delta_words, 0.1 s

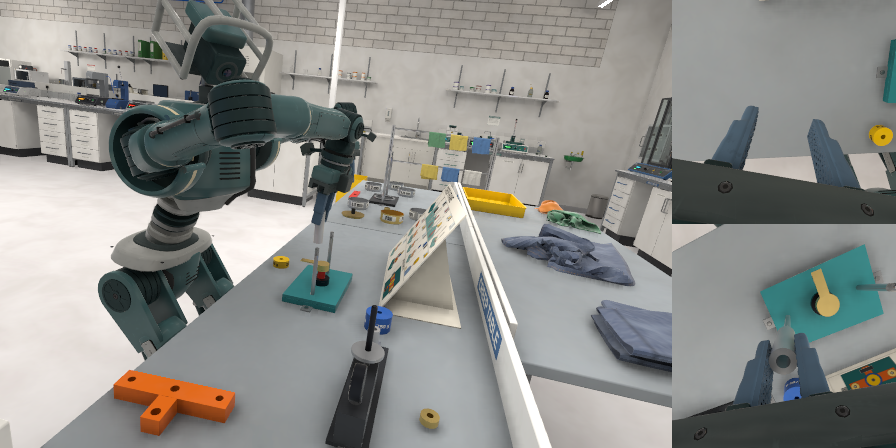R -9 237 852, -16 99 7, 41 0 91, 21. L 60 213 1252, 15 99 -8, -47 0 -88, 48. Base. Camera 448, 3 28 96, 99 -11 0

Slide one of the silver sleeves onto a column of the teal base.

R right 1 down 4 near 1 tipaway 0 close 9 L right 0
